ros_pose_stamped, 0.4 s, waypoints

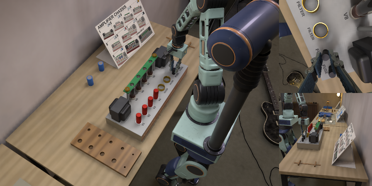R 298 -278 931, 0 0 -100, 100 -7 0, 21. Base. Camera -76 718 2040, 32 -52 -79, -85 -52 0
pose: {position: {x: 0.2977, y: -0.2784, z: 0.9314}, orientation: {x: -0.731, y: -0.682, z: 0.000, w: 0.001}}
gripper: {position: 0.0207}
base: {forward: 0.0000, left: 0.0000, turn_left: 0.000}

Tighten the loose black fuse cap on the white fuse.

pose: {position: {x: 0.2978, y: -0.2783, z: 0.9315}, orientation: {x: -0.952, y: -0.307, z: -0.001, w: 0.001}}
gripper: {position: 0.0097}
base: {forward: 0.0000, left: -0.0001, turn_left: 0.000}
